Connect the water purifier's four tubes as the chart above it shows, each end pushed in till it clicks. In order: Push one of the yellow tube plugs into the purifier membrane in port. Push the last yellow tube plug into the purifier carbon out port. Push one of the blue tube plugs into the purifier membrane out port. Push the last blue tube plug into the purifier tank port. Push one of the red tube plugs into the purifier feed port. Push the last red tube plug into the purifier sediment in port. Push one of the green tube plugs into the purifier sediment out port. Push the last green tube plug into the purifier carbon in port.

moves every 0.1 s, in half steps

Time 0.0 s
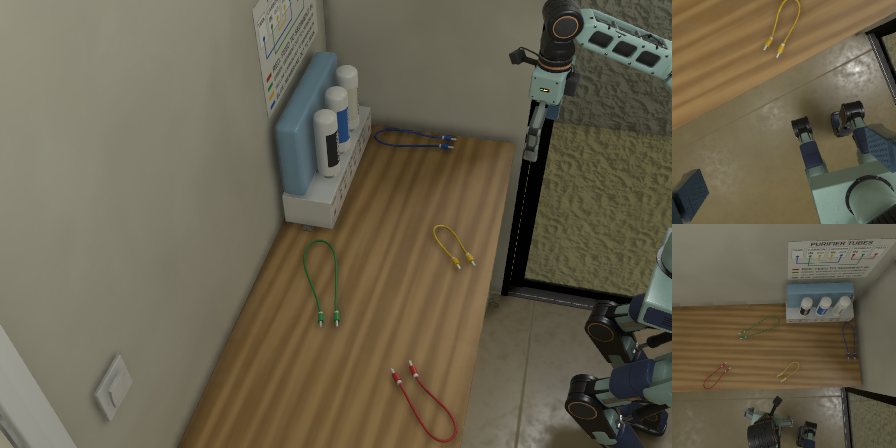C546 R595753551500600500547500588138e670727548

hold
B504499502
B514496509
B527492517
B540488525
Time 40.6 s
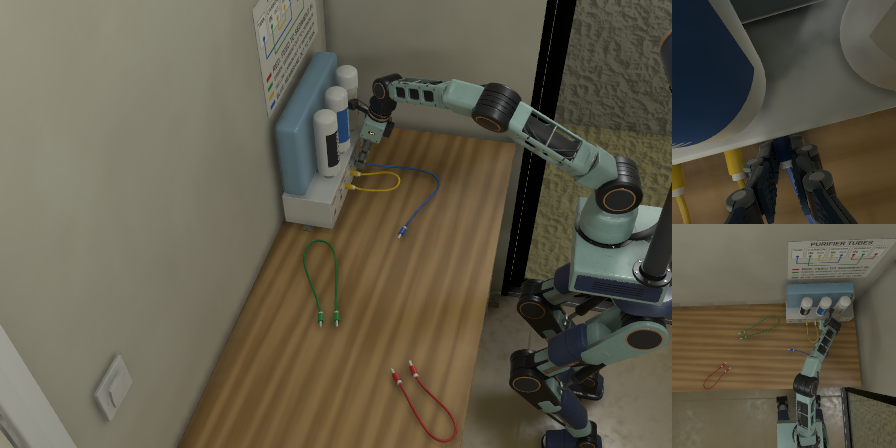C546 R499857662471595509527499596013e579765597

hold
R504498499499500498516
R502496499500500500500
R510480497
R522462489500496500500
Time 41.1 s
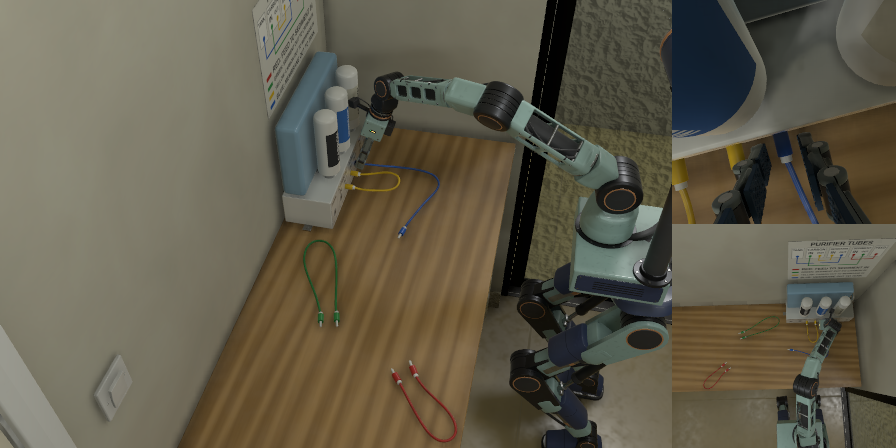C546 R501854662471595509527499596030e580764597

R538444467500484500500e533448473
R546438446500470500500
R545456423499454498500
R539480410499442496500
R533496406499438496500
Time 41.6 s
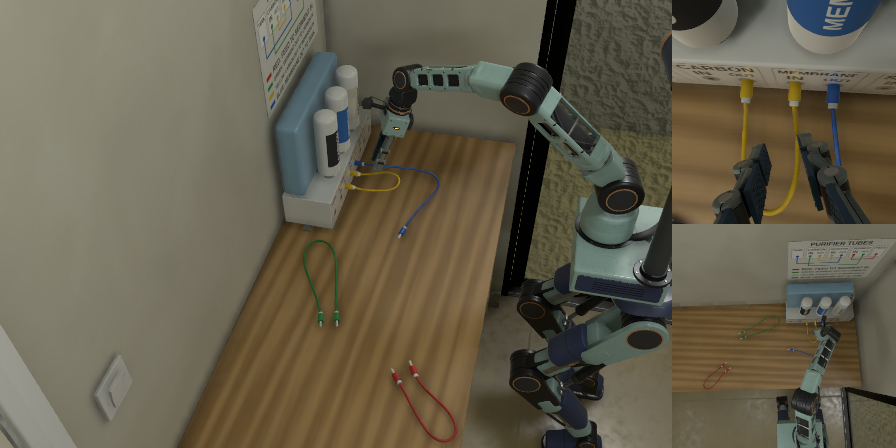C546 R512843644470595498489499599030e592748590

R531498404499438498500
R531498404499438498500
R531498404499436496500
R530500409499438496500e520482485
R530500411499438496500
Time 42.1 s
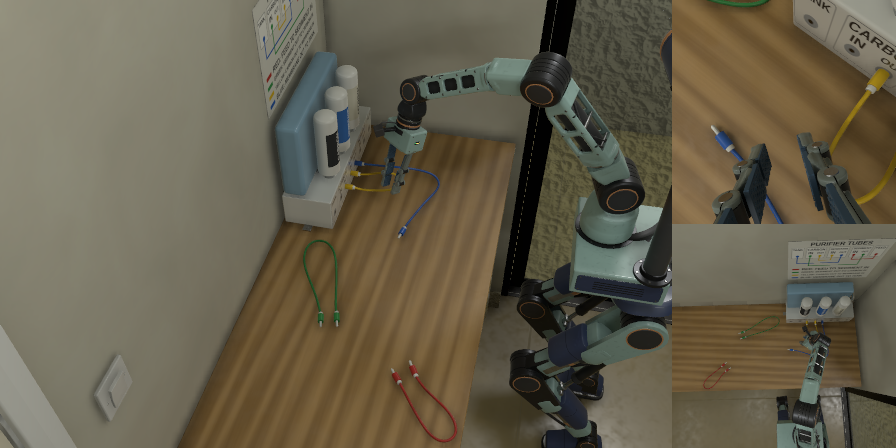C546 R520843621476596483440499580030e602740586

R529504411499442498500
R528512422499448498500
R521528441499460498500
R513542460499474498500
R506542479499486498500
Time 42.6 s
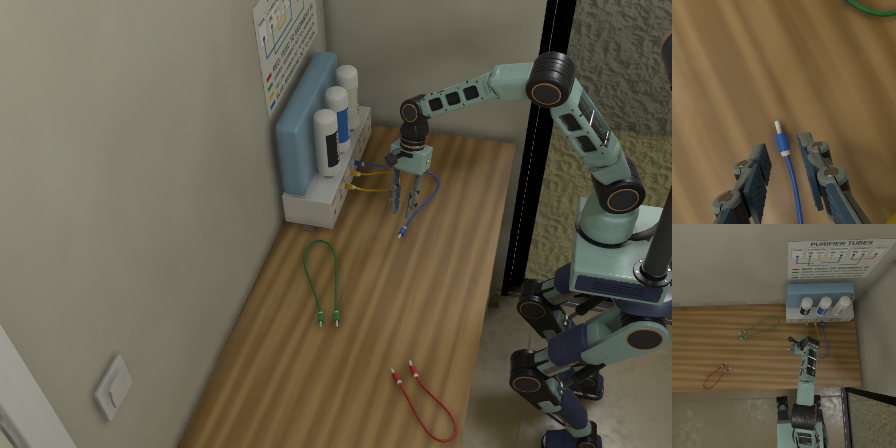C546 R526849602487596475412500547030e604738584

R503528495
R500514500
R500506500
hold
hold
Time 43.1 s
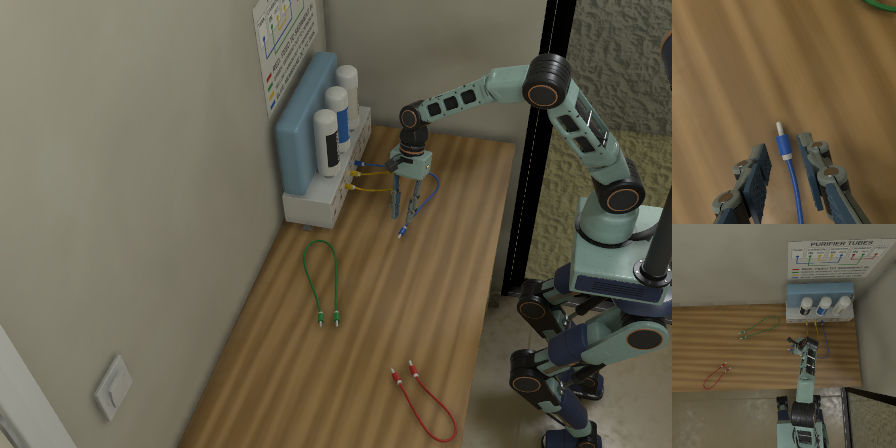C546 R526852601487596475411500546030e602740584

R502522499498500501500
R504546499
R502554499498500501500
R502546499499500503500e480516504
R502534499499500503500e486512502
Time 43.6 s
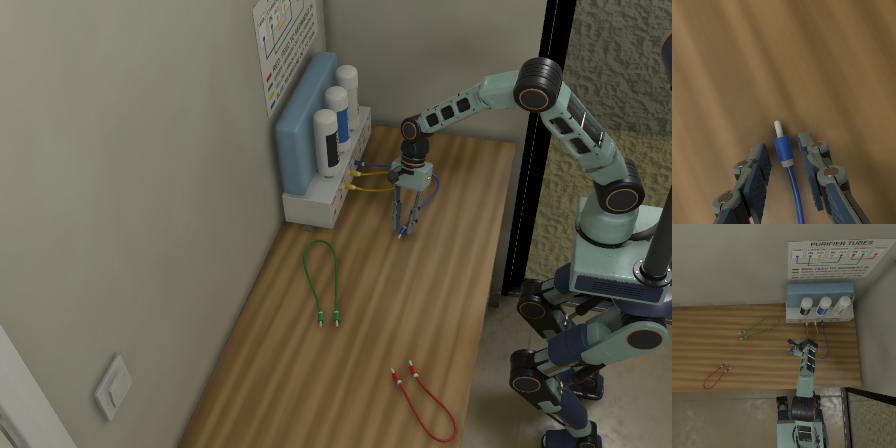C546 R527863601486595474411500546030e598743586

R502520499498500501470e492508502
R500508500
hold
hold
hold
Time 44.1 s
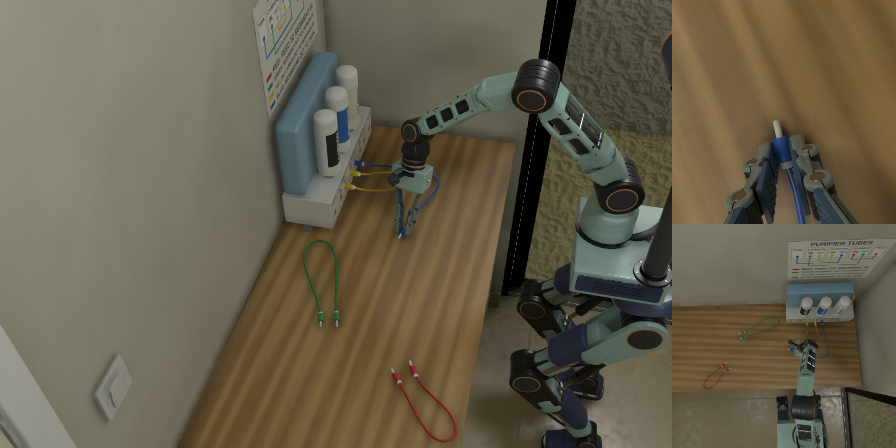C546 R527865601486595473411500546014e597744587

hold
R500500500
R498480501
R496456501500506500500
R484434503501522502500
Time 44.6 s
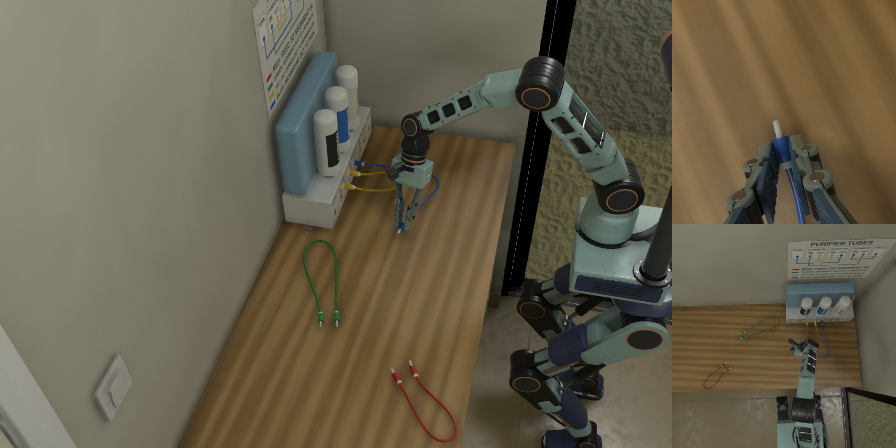C546 R526858601485595473413500550014e599742586

R472430505500538500500
R463446508499550498500
R457464509500558500500
R455478510502560499500
R457482509502560499500e490506463
